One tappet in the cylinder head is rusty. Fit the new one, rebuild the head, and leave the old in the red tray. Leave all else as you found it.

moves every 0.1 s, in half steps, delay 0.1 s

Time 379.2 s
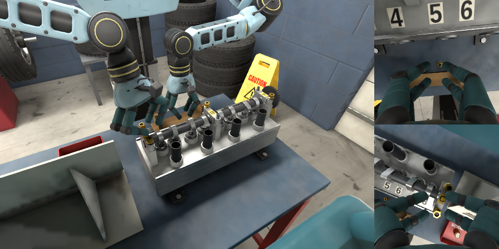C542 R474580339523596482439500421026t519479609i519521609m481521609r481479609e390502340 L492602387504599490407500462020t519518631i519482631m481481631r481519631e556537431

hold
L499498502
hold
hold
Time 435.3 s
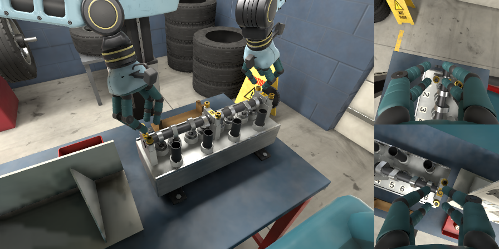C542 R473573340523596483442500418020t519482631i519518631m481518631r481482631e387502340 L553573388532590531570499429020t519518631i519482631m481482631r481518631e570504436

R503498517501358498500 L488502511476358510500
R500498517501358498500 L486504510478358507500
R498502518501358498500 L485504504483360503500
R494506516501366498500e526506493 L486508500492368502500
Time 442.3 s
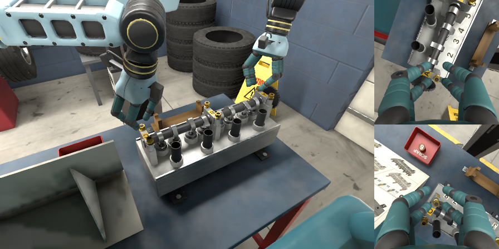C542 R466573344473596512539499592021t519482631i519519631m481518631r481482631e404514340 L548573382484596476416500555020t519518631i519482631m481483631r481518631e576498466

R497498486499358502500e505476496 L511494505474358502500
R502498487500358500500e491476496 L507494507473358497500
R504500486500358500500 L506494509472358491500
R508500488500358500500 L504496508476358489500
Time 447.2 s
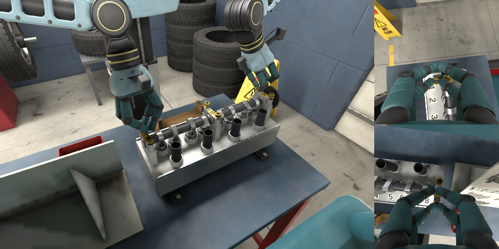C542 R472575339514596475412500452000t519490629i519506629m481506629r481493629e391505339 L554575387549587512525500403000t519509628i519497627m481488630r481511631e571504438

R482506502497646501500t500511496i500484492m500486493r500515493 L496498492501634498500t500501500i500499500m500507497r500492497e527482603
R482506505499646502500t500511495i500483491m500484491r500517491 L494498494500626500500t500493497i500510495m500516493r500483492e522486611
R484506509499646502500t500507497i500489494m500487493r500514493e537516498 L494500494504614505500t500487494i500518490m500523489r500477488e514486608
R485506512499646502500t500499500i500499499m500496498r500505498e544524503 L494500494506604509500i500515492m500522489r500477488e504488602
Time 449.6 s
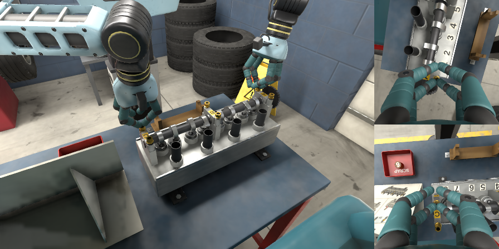C542 R468574346489596526593500538004t519488630i519508629m481507629r481492629e398519341 L547575383477596482439500579000t519509628i519496627m481492628r481507629e576497463

Rt500513494i500482490m500482490r500518490 L497506505500540500500t500501500i500499500m500502500r500497499
Rt500507497i500490495m500485493r500515493 Lt500492497i500510495m500510496r500489495
Rt500499500i500500501m500495498r500505498 Lt500487494i500517491m500516492r500483491
Rt500495502i500506503m500501501r500500501 Li500515492m500516492
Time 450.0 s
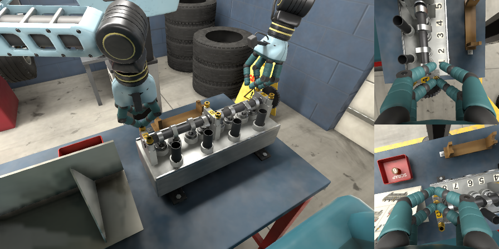C542 R468574346492596528596500528000t519492628i519503627m481507629r481493629e397519341 L546575384474596488461500592001t519511629i519494628m481492628r481507629e576497461

Ri500506502 Lt500495498i500509496m500513494r500486493
L499506502502500501500t500501501i500499501m500504499r500495498
Rt500505498i500494497m500493497r500507497 Lt500506503i500493503m500498502r500501501
Rt500511495i500484492m500484492r500515492 Lt500505502
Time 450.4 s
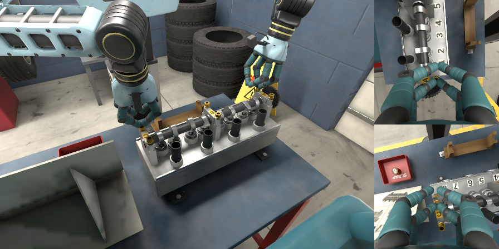C542 R468574346492596528596500528005t519487630i519508629m481508629r481493629e397519341 L546575384473596489462500592000t519509628i519496627m481493628r481507629e576497461

Rt500512494i500482490m500482490r500518490 Lt500501500i500499500m500501500r500497499
Rt500509496i500486492 Lt500492497i500510495m500510496r500489495
Rt500506497i500490494m500485492r500515492 L499508502t500493497i500509496m500508497r500491496
Rt500497500i500502499m500496497r500504497 Lt500502500i500498500m500499500r500500499
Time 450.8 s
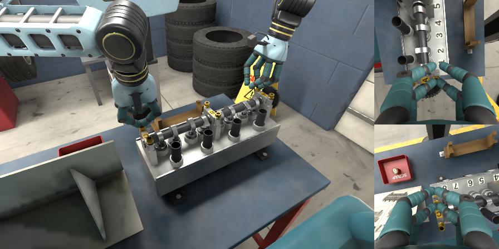C542 R468574346492596528596500528000t519492628i519503627m481508629r481493629e397519341 L546575384473596489462500592000t519510629i519494628m481493628r481507629e576497461

Rt500488502i500516503m500509501r500491501 Lt500511502i500485503m500489502r500510501
Rt500485503i500521504m500514502r500486502 Lt500513503i500482504m500486503r500514502
Ri500517504m500516503r500483503 L499506502m500483504r500516503
Rt500495502m500515503r500485503 Lm500485503r500513503
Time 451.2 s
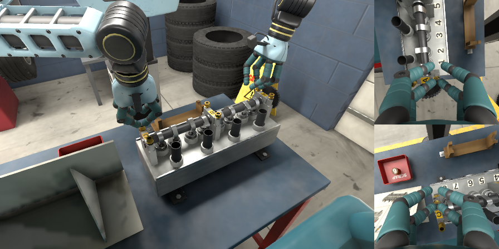C542 R468575346492596528596500528009t519485629i519510628m481509628r481491628e397519341 L546575384473596489462500592010t519515630i519489629m481491628r481510628e576497461

Ri500503501m500505501r500495501 Lt500501500i500497501m500495501r500505501
Rm500501500 Lr500501500
Rt500501500m500498500r500502500 Lm500501500r500498500
Lm500502500
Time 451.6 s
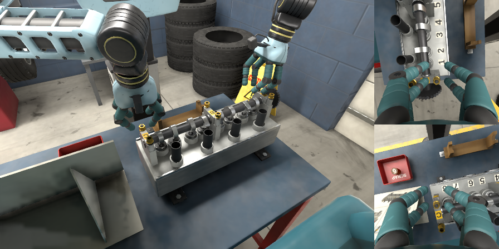C542 R469575346491596528596500528030t519477632i519523631m481524631r481477631e397519341 L546576384473596489462500592027t519522631i519478631m481476631r481523631e576497461

Ri500499500
Rm500499500
hold
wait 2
R502478504500486500500t500504500i500496500m500497500r500504500 L499476502500488500500t500499500i500501500m500501500r500499500
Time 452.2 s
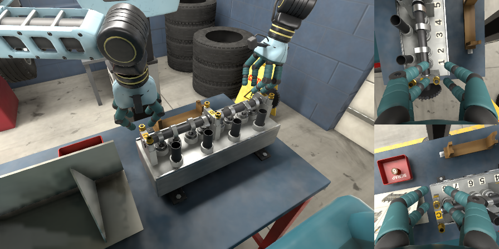C542 R469575346491596528596500528028t519478631i519522631m481522631r481478631e397519341 L546576384473596489462500592027t519522631i519478631m481478631r481522631e576497461

R508458506500468500500t500505498i500494498m500493498r500507498 L500454500499472502500t500495499i500508498m500508498r500492498e500484522
R519454511500436500500t500503500i500497500m500497500r500503500 L502450501497440501500t500497500i500504500m500503500r500497500
R528466516500408500500t500506498i500492498m500491497r500509497 L502462501496412502500t500494498i500509497m500509497r500490497
R534484521500386500500t500499501i500501501m500501501r500499501e582470497 L504480501496390502500t500501500i500499500m500499500r500501500
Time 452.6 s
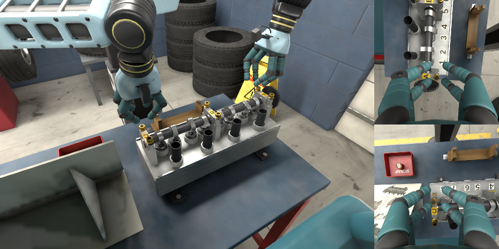C542 R470570347487596527591500542020t519482630i519518630m481517630r481483630e400517340 L547571384474596485449500586020t519518631i519482631m481483630r481517631e576496464

R536492522500374500500t500499501i500501501e582464500 L504490498495378504500t500501501i500498501m500498501
R536498522500368500500t500498501i500503501e580460503 L502494497495372504500t500502501r500504501
R536498522500366500500e573452506 L501496496494370501500m500498501
R536498522500366500500m500501500r500499500e564460509 L499496494494368501500
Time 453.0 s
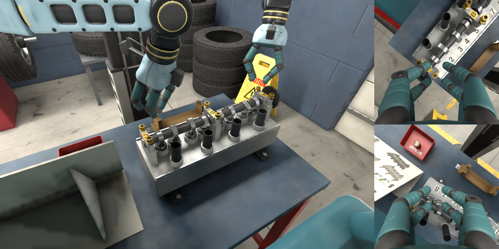C542 R476569350472596510535500593020t519482631i519518631m481518631r481482631e413512340 L548568383491595470404500529020t519518631i519482631m481482631r481518630e575496470

R535498523500368500500e555468511 L499496494493368500500
R533498522500368500500e539478510 L500496493493368500500
R533500522500366500500e529478507 L500496493494368498500
R532500521501366498500 L501496491495368497500
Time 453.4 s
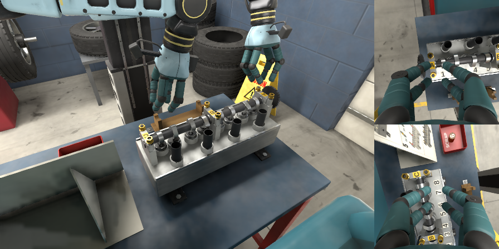C542 R482568353472596492471500596020t519482631i519518631m481518631r481482631e423506341 L549568382511594469406500466021t519518631i519481631m481482631r481518631e576495465

R533500522501366498500 L501496491496368495500e488488396
R532498521501368498500 L501496491496368495500e481488393
R532498521498366499500 L501496491497368493500
R532498521498366499500 L502496489497370493500
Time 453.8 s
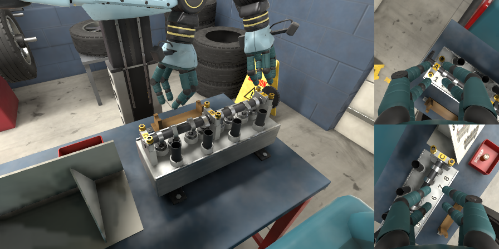C542 R489569356488596474409500541020t519482631i519518631m481518631r481482631e426503342 L551568381533593486462500407021t519518631i519481631m481482631r481518631e574493450

R533498520500366500500e477498492 L502496489500370493500
R531498518501368498500 L502496489501370496500e473512426
R532498517501368498500 L504496491501370496500e471510432
R532498517501366498500 L506498492503370495500
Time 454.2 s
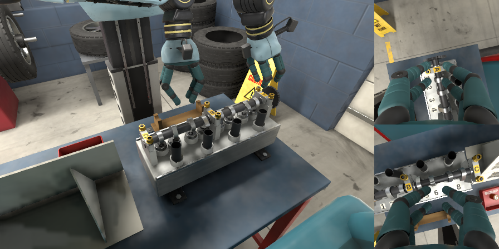C542 R495568359509596473406500467020t519482631i519518631m481518631r481482631e423501341 L552567380536592514535500406021t519518631i519481631m481482631r481518631e570494436

R531500518501366498500 L507498493503370495500
R532500517501366498500 L507498493504370498500
R535498516501366498500 L510496492504370498500
R536498515501366498500 L509498494504370498500
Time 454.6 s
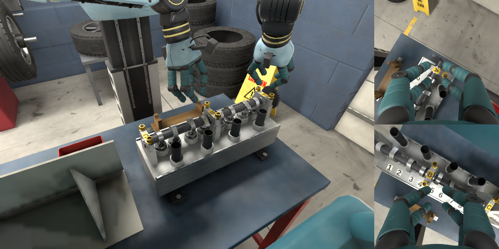C542 R501569362525596487454500411020t519482631i519518631m481518631r481482631e419500340 L553567379519591537589501454021t519518631i519481631m481482631r481518631e567496429

R536498515501366498500 L511500495504372498500
R538498516501368498500 L509510497503382499500
R538500516501370498500 L508522498504396501500
R535506516502378497500 L507534500502426501500
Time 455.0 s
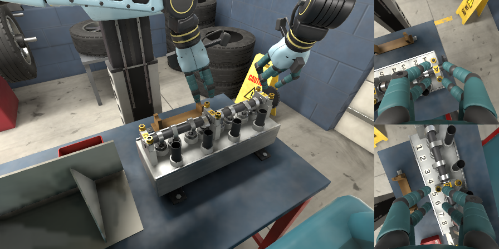C542 R507569365527596507527500404020t519482631i519518631m481518631r481482631e419502340 L554568378490590543597500523021t519518631i519481631m481482631r481518631e567500428

R530514516502390497500 L504540501502454501500
R521524512501418498500 L500532500
R512532508501448498500 L499522502500490500500
R504530505501472498500 L497510501
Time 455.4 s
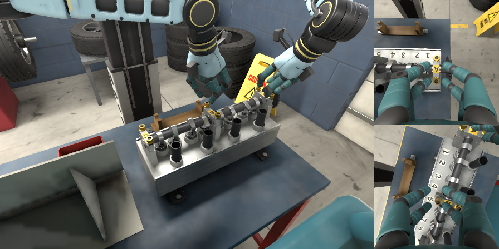C542 R512571367519596521573501431020t519482631i519518631m481518631r481482631e426506342 L555573377478589540588500548021t519518631i519481631m481482631r481518631e567503430

R499522502498486499500
hold
L496500502
hold
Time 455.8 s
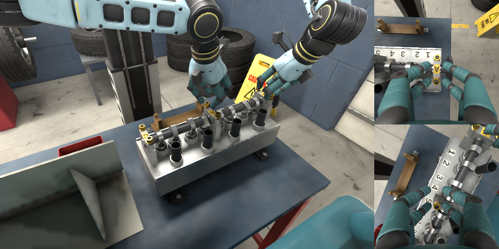C542 R512575368517596524581500441020t519482631i519518631m481518631r481482631e428509344 L555575377478589539587500549021t519518631i519481631m481482631r481518631e567504430

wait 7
L496498502
hold
hold
hold
Rt500505500i500495500m500495500r500505500 L497498501t500495500i500506500m500505500r500496500
R496498499
Rt500505500m500495500r500505500 L497498501500502500500i500506499m500505500
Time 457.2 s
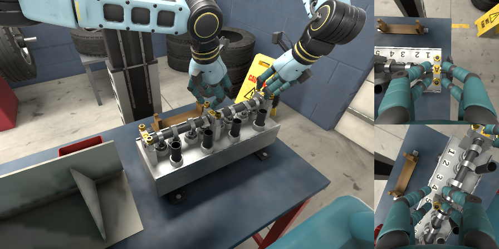C542 R513575368517596523581500441016t519484631i519516631m481517631r481484631e428509344 L555575377478589539587500549016t519516631i519484631m481484631r481517631e567504430

Rt500504500i500495500m500495500r500505500 L497498501t500495500i500505499m500505500r500496500
R497500501501502498500t500502499i500497499m500497499r500503499 Lm500504500r500496500
Rt500506497i500491496m500490495r500510495 L497498501500502500500t500499500i500501500m500501500r500501500
R497500501500504500500t500511495i500484492m500482491r500518491 L497498501500504500500t500498499i500505498m500507497r500494498
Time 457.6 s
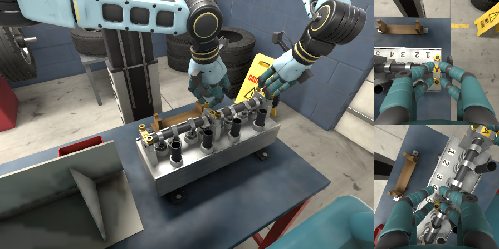C542 R512575367517596523581500441006t519489631i519511631m481513631r481487631e428509343 L555575377478589539588500548005t519511631i519489631m481487632r481514631e567504430

R497498501500508500500t500512494i500481490m500478489r500522489 L497498501501508498500t500493496i500512494m500514493r500487494
R498498499500518500500t500509495m500478489r500522489 L499498502503518499500t500489494i500518490m500521489r500480490
R501498498500534500500t500503498i500494497m500486494r500514494 L500498500506534502500t500489494i500517491m500522488r500478489
R502498494500570500500t500496502i500505502m500496499r500504499 L503496499511568502500t500493497i500511495m500519491r500482492
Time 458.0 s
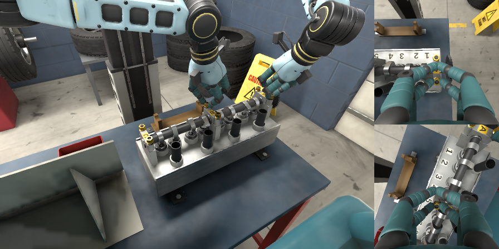C542 R513575367519596522577500436000t519494628i519505628m481512630r481488630e428509343 L555575377480589542590500543000t519507628i519496627m481489631r481513630e567504429

R504498491500606500500t500495502i500506502m500497499r500503499 L504496501512602501500t500501500i500501500m500509496r500492497e467486449
R503498488500632500500 L507496500510626499500t500505502i500495502m500503499r500497499
R502498487500642500500t500504498i500495497m500488495r500512495 L507496497506638499500r500497499
R497498486499646497500t500511495i500484492m500480490r500521490 L507498497503642499500t500502501
